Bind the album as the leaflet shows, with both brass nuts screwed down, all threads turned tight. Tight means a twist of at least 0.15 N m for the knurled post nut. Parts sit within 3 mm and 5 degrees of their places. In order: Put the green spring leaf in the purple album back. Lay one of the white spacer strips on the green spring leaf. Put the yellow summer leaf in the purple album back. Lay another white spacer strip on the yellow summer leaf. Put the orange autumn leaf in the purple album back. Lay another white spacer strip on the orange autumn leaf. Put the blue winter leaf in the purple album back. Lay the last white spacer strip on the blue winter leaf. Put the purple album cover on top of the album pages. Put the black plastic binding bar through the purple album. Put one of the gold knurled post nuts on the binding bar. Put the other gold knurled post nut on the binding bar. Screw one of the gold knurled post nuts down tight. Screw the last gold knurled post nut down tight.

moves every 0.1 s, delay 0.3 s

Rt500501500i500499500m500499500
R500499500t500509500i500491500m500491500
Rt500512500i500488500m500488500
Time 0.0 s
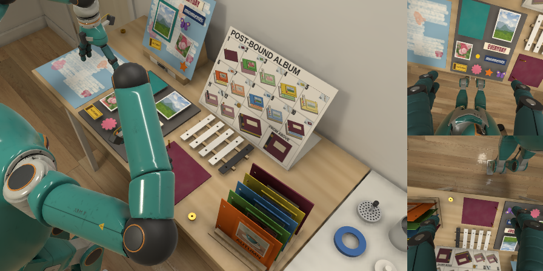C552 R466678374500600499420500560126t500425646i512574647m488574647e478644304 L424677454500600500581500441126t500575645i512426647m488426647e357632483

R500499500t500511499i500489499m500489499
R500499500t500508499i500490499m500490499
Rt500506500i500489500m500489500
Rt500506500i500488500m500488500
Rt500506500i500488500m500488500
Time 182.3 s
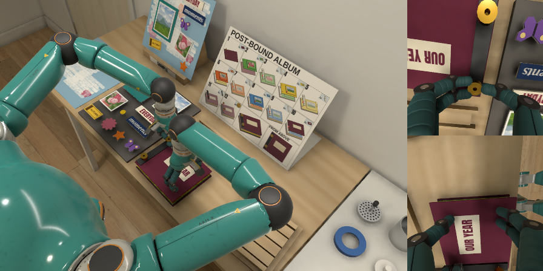C552 R489730385499600499425499434075t500454645i512546647m488545647e534662327 L473731422500600500426500567012t500517629i512488630m488488630e404657447

L501499501500557500500
L501499500500559500500e500500500
L501500500500558500500
L501500500500558500500
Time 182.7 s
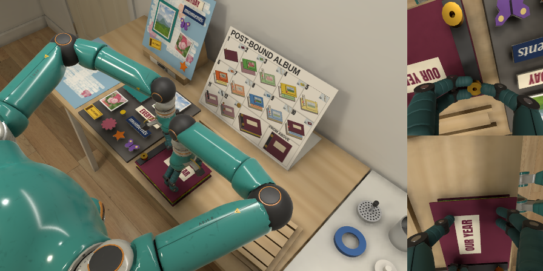C552 R489730385499600499425499434075t500454645i512546647m488545647e534662327 L473731422500600500478500598011t500516629i512488630m488489630e404659447

Rt500498501 L501500500500559499500
L501500500500559499500
Rt500498500 L501500500500559500500e500500500
L501500500500559500500
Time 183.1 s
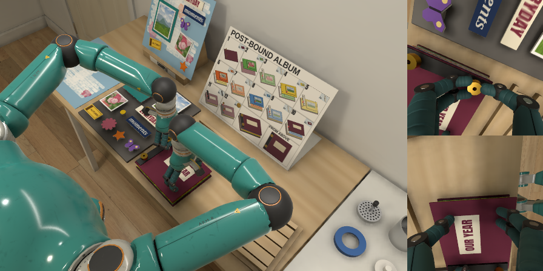C552 R489730385499600499425499434075t500454645i512545647m488545647e534662327 L473731422499600500562500579011t500516629i512488630m488489631e404660447

L501500500500559500500
L501500500500559499500
L501500500500559499500
L500500500500559500500e500499500
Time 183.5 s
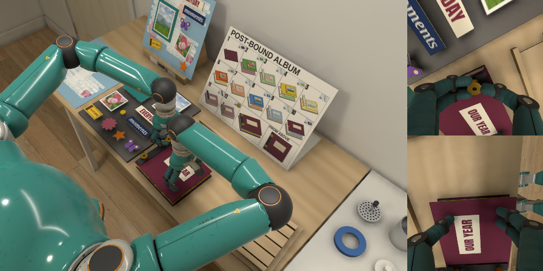C552 R489730385499600499425499434076t500453646i512545647m488546647e534662327 L473731422500600500600500501011t500516629i512488630m488489631e404661447

L500500500500559500500
L501500500500559500500
Rt500499500 L500500500500559500500
Rt500500501 L500500500499559500500
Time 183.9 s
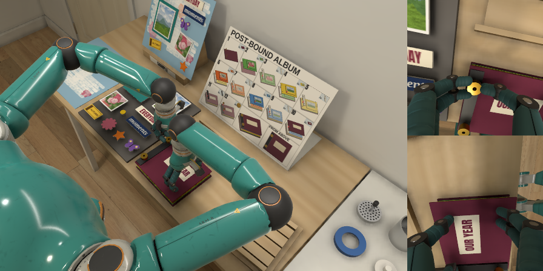C552 R489730385499600499425499434076t500453646i512545647m488546647e534662327 L473731422500600501563500423011t500516629i512488630m488488631e404662448

Rt500501500 L500500500499559500500e499500500
L500500500500558499500
L500500500500558499500
L500500500500559500500
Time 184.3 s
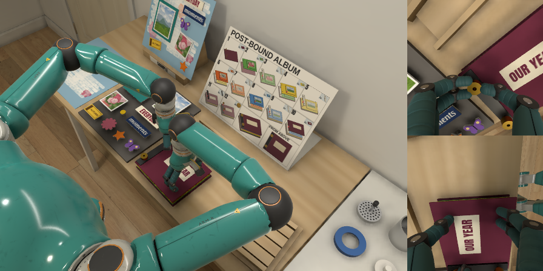C552 R489730385499600499425499434076t500453646i512546647m488546647e534662327 L473731422500600500479500402011t500516629i512488630m488488631e404663448

L501500500500558500500t500492495i500508496m500508496
L501500500500554500500t500497499i500503499m500503499e501499500
L500500500500546500500t500501500i500499500m500499500
L500500500500528500500t500502500i500498500m500498500
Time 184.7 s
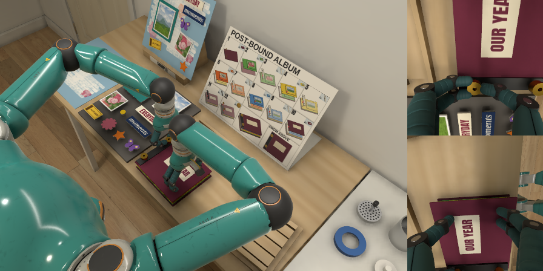C552 R489730385499600499425499434076t500453645i512546647m488546647e534662327 L473731422500600500411500454011t500516629i512488630m488488631e403664448

Ri500501500 Lt500503500i500497500m500497500
Lt500504499i500496499m500496499
Rm500500501 L500500500500497500500t500510500i500489499m500487499
Ri500501501m500500501 L500497500500482500500t500506500i500491500m500487499
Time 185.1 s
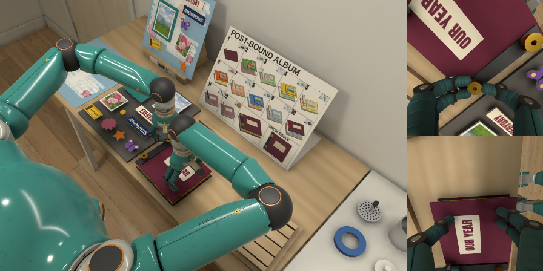C552 R489730386499600499425499434076t500453645i512546647m488546647e534662327 L473731422500600500400500508015t500518630i512486631m488487631e403664448

L500495500500465501500t500503500m500492500
L501496500500453501500m500498500
L501499500500448500500m500501500
L501500500500447500500e501495499
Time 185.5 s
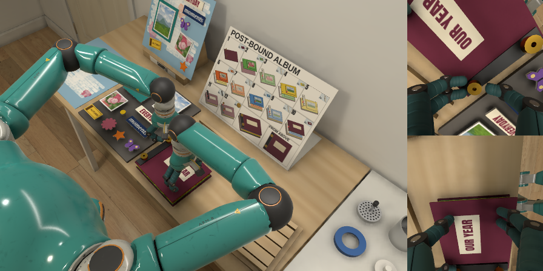C552 R489730385499600500425499434076t500453645i512546646m488546646e534662327 L473730422500600500401500489033t500526630i512477630m488475630e403663448

Rt500501500 L501501500500446500500
L501500500500446500500
Ri500500501 L500501500500446501500
Rm500500501 L500500501500446501500
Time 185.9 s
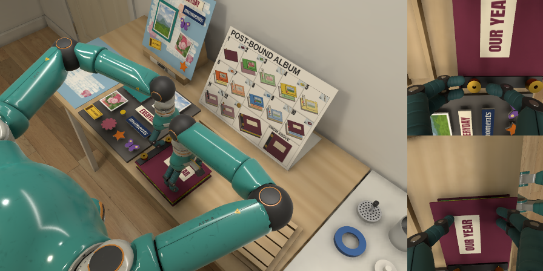C552 R489730385499600499425499434076t500453645i512546646m488546647e534662327 L473729422500600500437500422033t500526630i512476631m488475630e404662448

L501501501500446500500e499495500
L501501501500446500500
L501500500500446500500
L501500501500446500500
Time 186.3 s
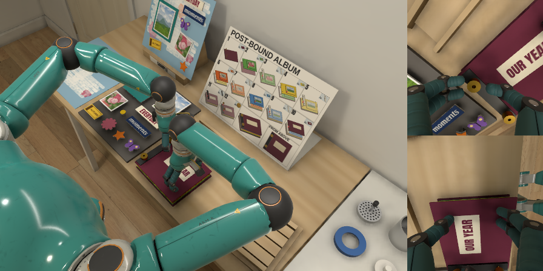C552 R489730385499600499425499434076t500453645i512546646m488546647e534662327 L473729422500600500514500401033t500526630i512476631m488475630e404661447

L501500501500446500500
Rt500502500m500499500 L500500501500446501500
L500500501500446501500e501495499
L501501501500446500500
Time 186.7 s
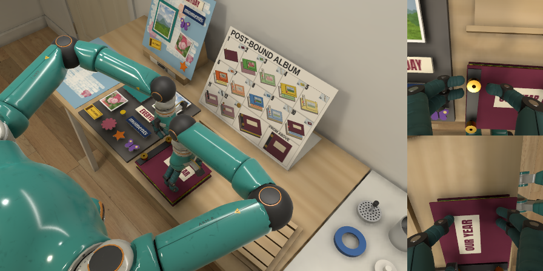C552 R489730385499600499425499434076t500453645i512546646m488546647e534662327 L473729422500600500582500443033t500526630i512476631m488475630e404661447

L501500501500446500500
Rm500499501 L500501501500446501500
L500501501500447500500
L500501500500451500500e499497500
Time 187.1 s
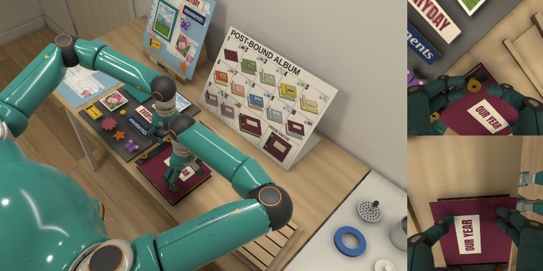C552 R489730385499600499425499434076t500453645i512546646m488546646e534662327 L473729422500600500598500521033t500526630i512476631m488475630e404659447

L500501500500458500500
Ri500500502 L500500501500474500500
L500500501
hold
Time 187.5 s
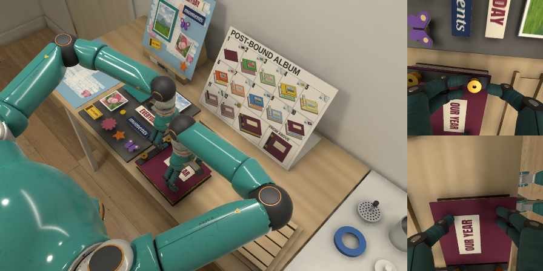C552 R488730385499600499425499434075t500453645i512546646m488546647e534662327 L473729422500600500556500583033t500526630i512476631m488475630e404658447

hold
Rt500501501 L501501500
L501503500
Ri500501501 L501504501499500501500
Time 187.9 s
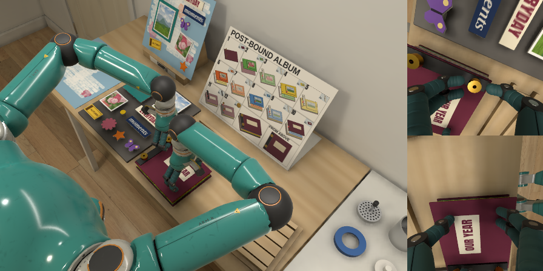C552 R488730385499600499425498434075t500454645i512545647m488545647e534662327 L473729422500600500543500590033t500526630i512476631m488475630e404658447

L500504501
L500504500500500500500
Rm500499500 L500504500
R501508499t500500499i500501500 L501504501
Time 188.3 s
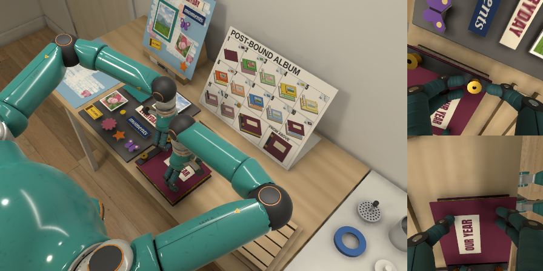C552 R488730385499600499425499434074t500454646i512545647m488545647e534662327 L473730422499600499543501590033t500526630i512476631m488475630e405659447

L501504501
Rm500500499 L500504500
L500500500
hold
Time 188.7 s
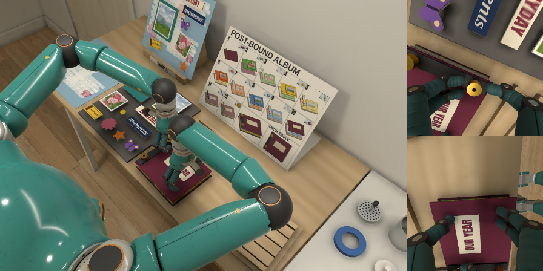C552 R488730385499600499425499434075t500454645i512545647m488545647e534662327 L473732422500600500543500590033t500525629i512476630m488475630e405660447

Rm500499500
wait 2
Rt500499501m500499501
Li500501500
R501508500 L500499501t500495500i500505500m500505500
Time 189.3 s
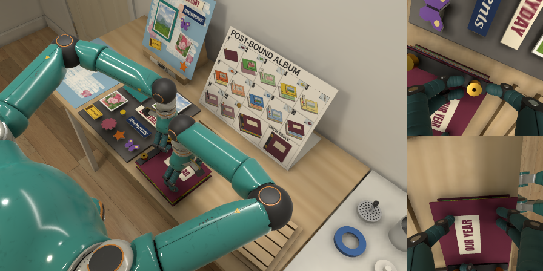C552 R488730385499600499425499434075t500454646i512546646m488546646e534662327 L473732422500600500543500590033t500526629i512476631m488475630e405660447

L500497501
Ri500500502 L501497500i500505500
L501499500t500497500i500505500m500505500
Li500505500
Lt500498500i500505500m500504500
Rt500498500i500500501 Lt500497500i500505500m500505500
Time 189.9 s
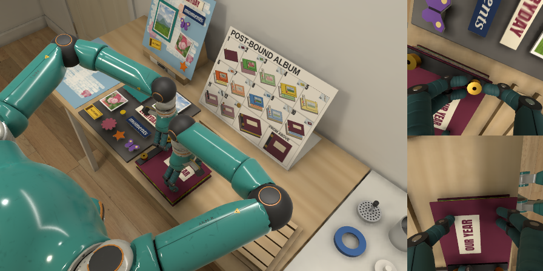C552 R488730385499600499425499434075t500454646i512546647m488546647e534662327 L473731422500600500543500590023t500521630i512481631m488480630e404659447

Lt500496500i500501500
Lt500501500i500499500m500504501
Lt500500499i500502499m500499500
Lt500495497i500506497m500503498
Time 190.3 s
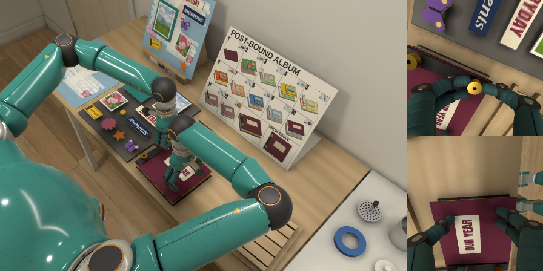C552 R488730385499600499425499434075t500454646i512546647m488546647e534662328 L473730422500600500543500590016t500518630i512485631m488486631e404659447

Rt500498499 Lt500491495i500509496m500506496
Lt500492496
L501501502
Rt500500501 Lt500493497i500508497m500506498
Rt500501501 Lt500492496m500507497
Lt500491496i500509496m500508497
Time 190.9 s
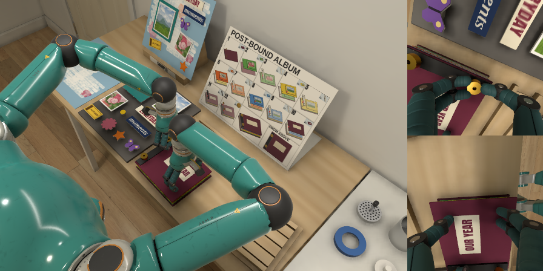C552 R489730385499600499425498434077t500452645i512546647m488546647e534662328 L473731422500600500543500590013t500517629i512486630m488487630e404659447

Rm500498500 Lt500490495i500510495m500508496
Rt500502500 L501501501500504500500i500511495
L501501501500520500500
L501501501500537499500m500508496
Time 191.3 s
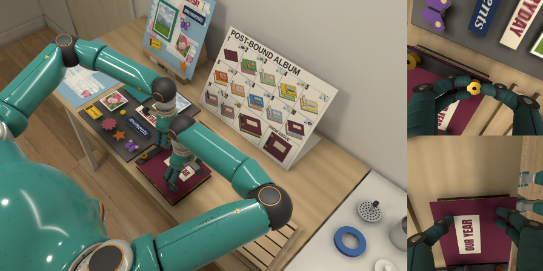C552 R488730385499600499425499434077t500452646i512546647m488546647e534662327 L473731422500600500543500590013t500516629i512486631m488487630e404659447

L501500501500547499500
Rt500502500 L501500501500553500500
Ri500499501 L501501500500554500500
Rt500503500 L501501500500554500500e500500500
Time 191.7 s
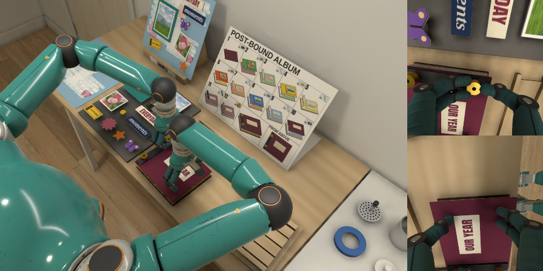C552 R489730385499600499425499434076t500452646i512546647m488546647e534662327 L473731422500600500580500559012t500516629i512487630m488487630e404660447

L501500501500555500500
L501500501500555500500
L500501501500554499500
L500501501499555499500
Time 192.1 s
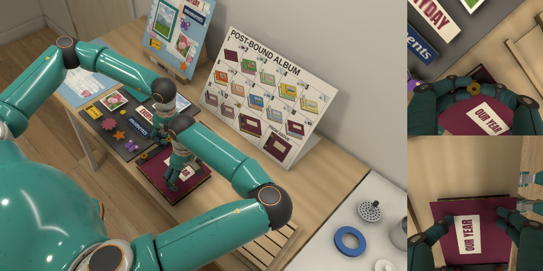C552 R489730385499600499425499434076t500453646i512546647m488546646e534662328 L473731422500600500598500481011t500516629i512487630m488487630e405661447

L500501501500555500500e500500500
L500501501500554500500
L500501501500555500500
L500501501500555500500
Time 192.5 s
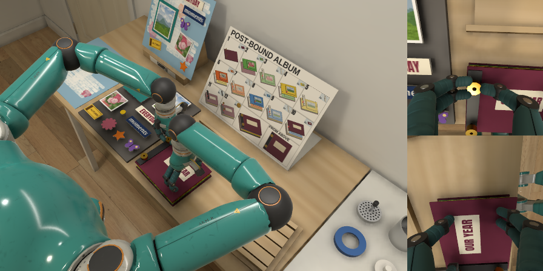C552 R488730385499600499425499434076t500453645i512546647m488546646e534662328 L473731422500600500552500415011t500516629i512488630m488488630e404662447

Rm500497501 L501501501500554500500
L501501501499555500500e500500500
L500501501499555500500
Ri500499501 L500501501500555500500
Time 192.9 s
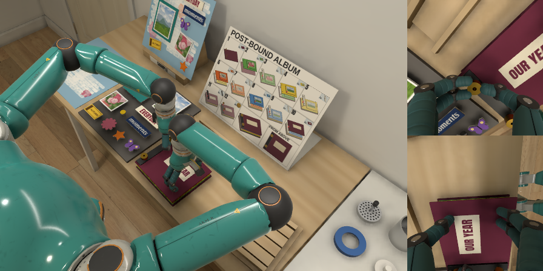C552 R488730385499600499425499434076t500453645i512546647m488546647e534662328 L473731422500600501472501404011t500516629i512488630m488488630e404663448

L501501501500555500500
L501501501500553500500t500493496i500506497m500505497
L501501501500549500500t500498499i500502499m500502499
L501501501500542500500t500501500i500499500m500499500e500499500
